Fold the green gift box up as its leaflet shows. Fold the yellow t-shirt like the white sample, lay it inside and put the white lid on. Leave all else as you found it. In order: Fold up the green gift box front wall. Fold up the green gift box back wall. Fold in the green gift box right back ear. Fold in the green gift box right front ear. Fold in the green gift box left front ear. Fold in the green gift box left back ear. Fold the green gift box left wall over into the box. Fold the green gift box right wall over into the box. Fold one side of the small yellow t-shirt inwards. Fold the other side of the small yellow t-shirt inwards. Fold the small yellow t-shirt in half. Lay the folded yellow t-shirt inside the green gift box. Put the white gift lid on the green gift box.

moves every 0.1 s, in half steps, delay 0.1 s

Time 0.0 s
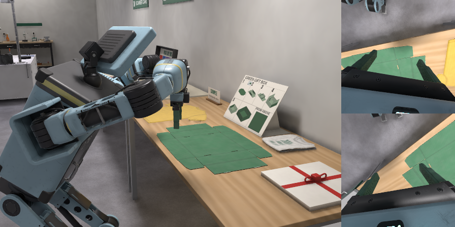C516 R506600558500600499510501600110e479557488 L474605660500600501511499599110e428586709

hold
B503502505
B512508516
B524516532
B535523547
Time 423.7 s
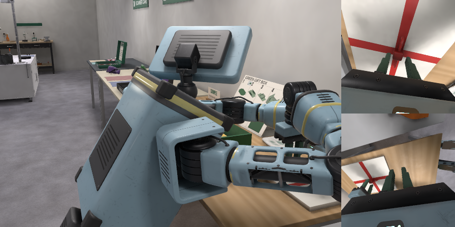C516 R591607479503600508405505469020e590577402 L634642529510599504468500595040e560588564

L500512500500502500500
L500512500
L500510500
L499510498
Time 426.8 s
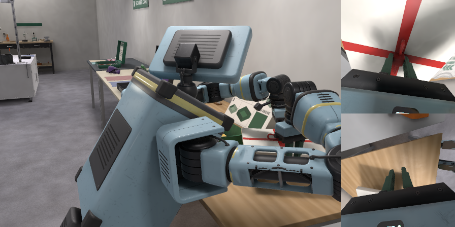C516 R591607479503600508405505469019e590577402 L606615557511599498520500598027e544578610

R476498567506498504500e525490555 L451498563501528502500
R469498584508500505500e528488569 L449498564500528500500
R467498589509500507500e525490574 L449500564500528500500
R468498591509500507500 L449498564500530500500
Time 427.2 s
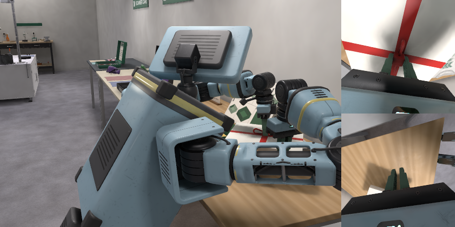C516 R586607493500599513405504468009e595576413 L595615571510599495541500591027e533581623

R469498590511500507500 L450498561501530502500
R469500590511500507500 L450500561501528502500
R471500590510500505500 L451498563500528500500e437500536
R472502591510500505500 L449498564500530500500e433498533
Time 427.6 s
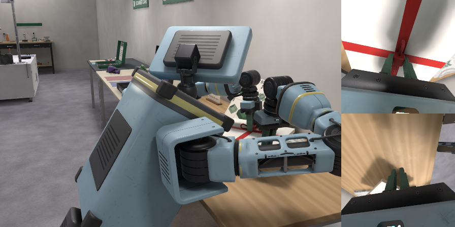C516 R579607513494598520405501468009e600575431 L584615585508599494561500580027e519583633

R475504593508498505500 L449498564500530500500
R478506591508500504500 L451500563500528500500
R481508592508500504500 L452502565501526502500
R483506592510500503500 L452500565500522500500
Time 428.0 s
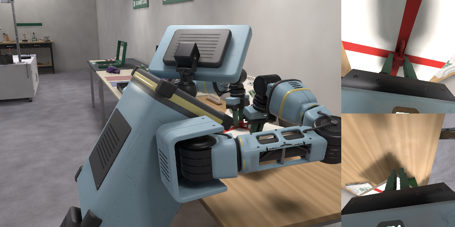C516 R574607534491596526405500468009e600575449 L573615600507599492577500564027e504583640

R485510593509500501500 L454500566500520500500
R485510593507500502500e481500575 L454500566500520500500
R485510593507500502500e478500568 L454500566500520500500e438498510
R485510593509500501500e476504567 L455500568500518500500
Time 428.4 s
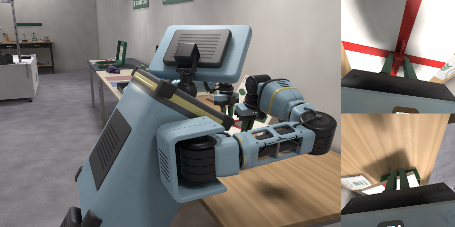C516 R570610557489594532405499468009e596577470 L561615616505599490588500548027e486584644

R485508593509500501500 L457500567500518500500
R487508590507500502500 L458504565500518500500
R489508585507500502500 L466512551502514499500
R489508574507500502500 L476524534503510501500
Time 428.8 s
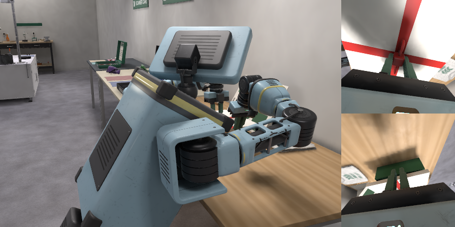C516 R567612575488592536405500467009e590578482 L553615629504599490593500537027e478584645

R492506558507502502500 L489530517
R496504542 L498530505
R499502522 L500518500
R500500506502500499500
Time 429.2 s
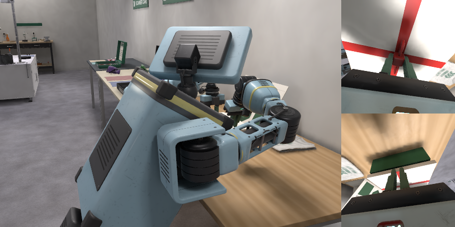C516 R565613588487591539405500468009e584579492 L550621634503599490595500532027e473586645

L499500498
hold
L500500500
L501502502499500498500
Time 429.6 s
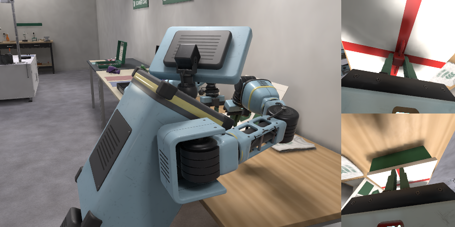C516 R565613589487591540405500468009e584579493 L550622634503599490595500533027e473586645

L503504503
L501506504
L501508502
L500510500
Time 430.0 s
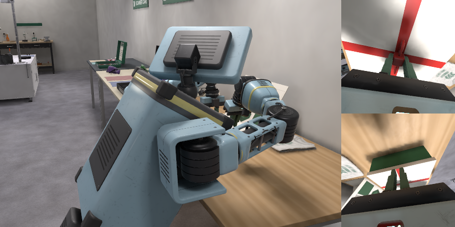C516 R565613589487591540405500468009e584579493 L550623634504599490595500533027e472586645

L499508498
L499508498
L500508500
L500508500
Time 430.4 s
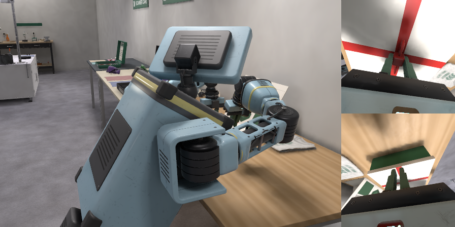C516 R565613589487591540405500468009e584579493 L550625634504599490595500533027e472587645

L500508500
L500508500
L500508500
L500500500
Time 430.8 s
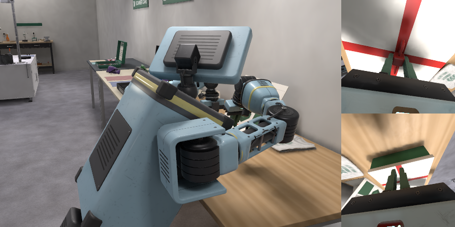C516 R565613589487591540405500468009e584579493 L550627634504599490595500533027e472587645

hold
hold
hold
hold
hold
hold
L500502500
L500506500
L500508500
L500510500
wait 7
L500512500
L500516500
L500518500
L500520500
L500522500
hold
hold
L500524500
hold
hold
L500522500
